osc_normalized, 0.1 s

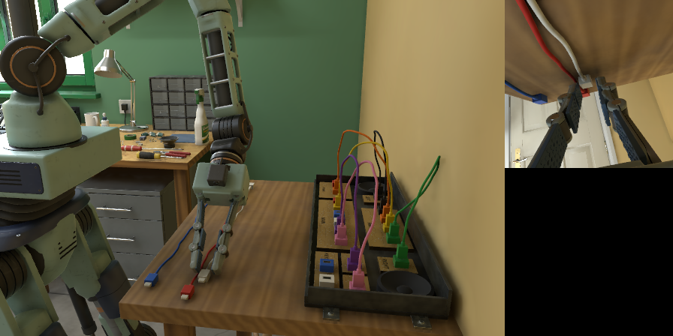R 378 -102 29, 0 -77 -64, 100 0 0, 24. Base. Camera 567 -712 384, -17 94 -29, 98 17 -1

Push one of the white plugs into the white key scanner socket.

[0.000, -0.002, -0.003, 0.005, 0.001, -0.002, 0.65, 0.000, 0.000, 0.000]
